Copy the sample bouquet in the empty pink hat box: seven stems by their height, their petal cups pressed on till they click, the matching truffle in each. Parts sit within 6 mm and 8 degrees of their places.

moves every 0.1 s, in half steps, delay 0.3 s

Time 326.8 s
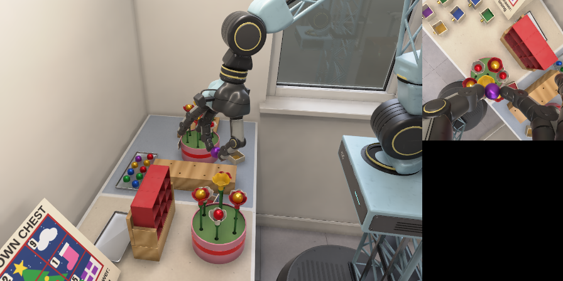C533 R507605409482598490435495575024t500475675i530606670m500522677r470605671e619483437

hold
R496522498500500498500
R494546496t500501500i500501500m500498500r500502499
R494560498i500503499m500499500r500504498
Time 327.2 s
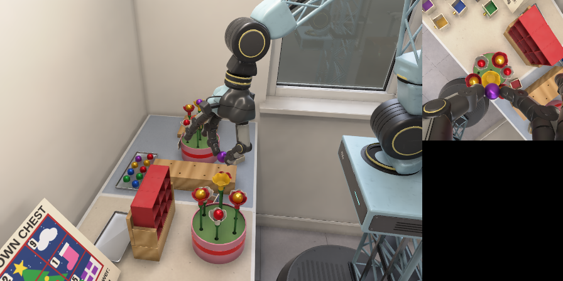C533 R509608409484598491434496575024t500475675i530606670m500522677r470605671e619483437

R498556500i500504498r500505497
R502544500i500504497r500505497
R500532500t500501500m500499500r500503498
R502518500i500499500r500499501
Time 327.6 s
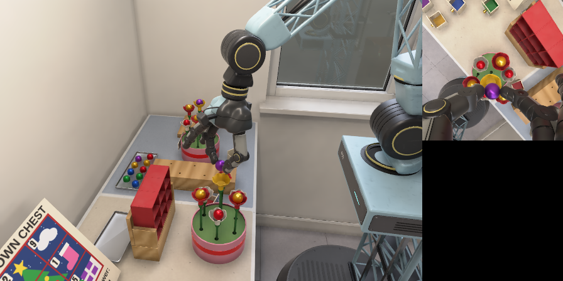C533 R508616409485599491434497575024t500475675i530608670m500522677r470607670e612484438

Rt500499500i500498502m500501500r500497502
hold
Rt500498500m500501500
Ri500501499m500502500r500501499
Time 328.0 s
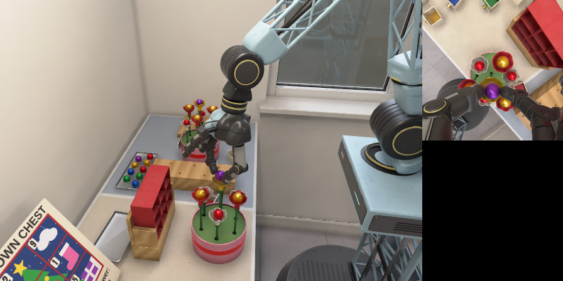C533 R509623409485598491434497575025t500475675i530611667m500523678r470611667e608485438

Ri500508494r500508494
Rt500499500i500511491m500502500r500512491
Rt500499500i500511491r500511492
Ri500508494r500508494
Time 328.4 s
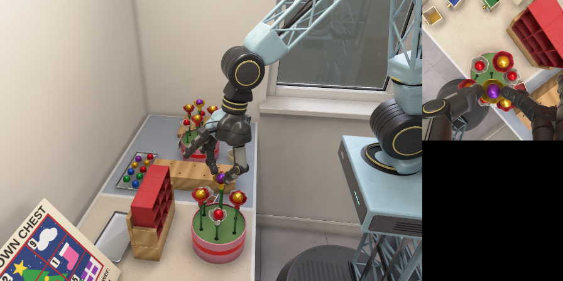C533 R509623409485598491434497575028t500473676i530609669m500524678r470609669e608485438

Ri500505496m500501500r500505496
R500496500t500498500m500502500
R500476500t500494500i500501499m500506500
R500456500500504500500t500491500m500509500r500501499
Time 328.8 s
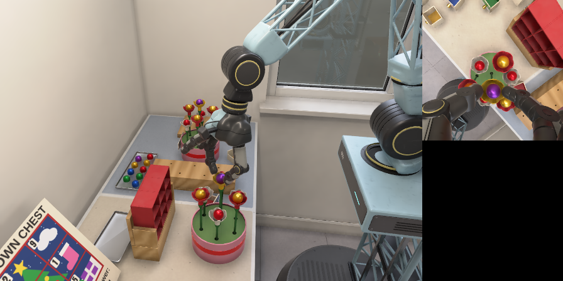C533 R509623409485598491434497575031t500472676i530622659m500526678r470622659e608485438

R510444496504520498500t500490500m500509500
R522450490506540492500
R536478483506552490500m500503500
R548508479504558488500
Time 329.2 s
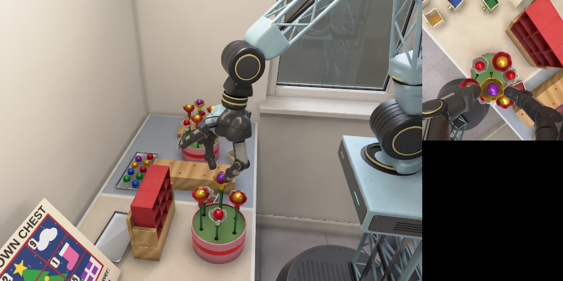C533 R509619409485598491435497576041t500467676i530624657m500531678r470624657e611484438

R550534477504562488500m500501500
R532554477504564486500
R514570476502562486500
R500566484500548490500
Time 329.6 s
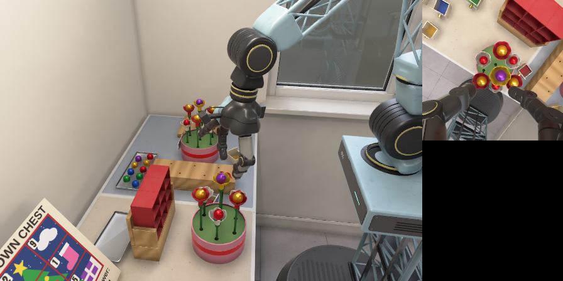C533 R516614406489599499465497593053t500460676i530624657m500537678r470625657e617483436

R498550494500530494500
R500526500
R498510500
R500500500500500500500
